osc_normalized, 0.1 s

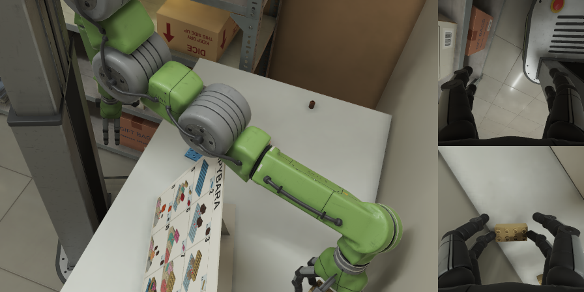R 462 -521 890, -11 -9 -99, -64 77 0, 74, tips 18 -45 146, 18 45 146, -18 37 147, -18 -37 147. L -25 260 525, -8 13 -99, -1 -99 -13, 126, tips 18 74 147, 18 -74 147, -18 -74 147, -18 74 147. Base. Camera 172 -843 1815, 10 61 -79, 99 -8 6

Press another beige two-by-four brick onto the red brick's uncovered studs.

[-0.002, -0.002, 0.089, 0.000, 0.000, 0.000, -0.17, 0.000, 0.000, 0.000, 0.000, 0.000, 0.000, 0.000, 0.000, 0.000, 0.000, 0.000, 0.000, 0.000, 0.000, 0.000, 0.000, 0.000, 0.000, -1.00, 0.000, 0.000, 0.000, 0.000, 0.000, 0.000, 0.000, 0.000, 0.000, 0.000, 0.000, 0.000, 0.000, 0.000, 0.000]
